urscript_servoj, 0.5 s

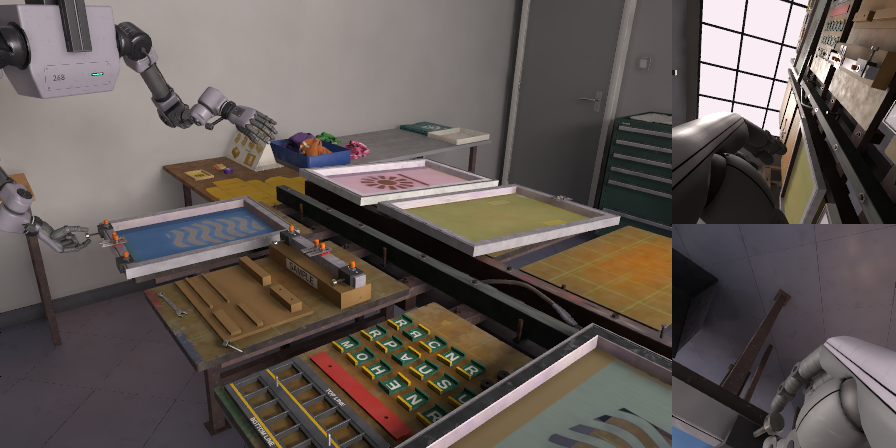R joints -50 2 108 65 -59 78, 88 -79 14, 36 93 1, -9 4 -100, 12, tips 14 27 124, 22 63 125, 5 44 68, -12 42 60, -27 38 56. L joints -24 35 132 -11 -51 4, 427 413 282, 42 53 -74, -90 36 -26, 96, tips 15 12 123, 26 -105 124, 5 -106 125, -16 -106 122, -40 -102 103. Torso joints 707. Base. Camera 1662 -883 668, -54 76 -36, 81 58 0
servoj([-0.8720, 0.0315, 1.8862, 1.1394, -1.0222, 1.3655]) # right
rq_move(224) # right
set_thumb([0.014, 0.027, 0.124]) # right
set_index([0.022, 0.063, 0.125]) # right
set_middle([0.005, 0.044, 0.068]) # right
set_ring([-0.012, 0.042, 0.060]) # right
set_little([-0.027, 0.038, 0.056]) # right
servoj([-0.4168, 0.6114, 2.3066, -0.1835, -0.8979, 0.0660]) # left
rq_move(0) # left
set_thumb([0.015, 0.012, 0.123]) # left
set_index([0.026, -0.105, 0.124]) # left
set_middle([0.005, -0.106, 0.125]) # left
set_ring([-0.016, -0.106, 0.122]) # left
set_little([-0.040, -0.102, 0.103]) # left
set_torso([0.707])
set_base([0.000, 0.000, 0.0000])

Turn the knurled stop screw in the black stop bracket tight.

servoj([-0.9038, 0.0688, 1.6904, 1.8807, -0.6555, 0.0527]) # right
rq_move(227) # right
set_thumb([0.014, 0.028, 0.124]) # right
set_index([0.022, 0.064, 0.125]) # right
set_middle([0.005, 0.043, 0.074]) # right
set_ring([-0.012, 0.041, 0.065]) # right
set_little([-0.027, 0.037, 0.059]) # right
servoj([-0.4163, 0.6098, 2.3066, -0.1840, -0.8981, 0.0645]) # left
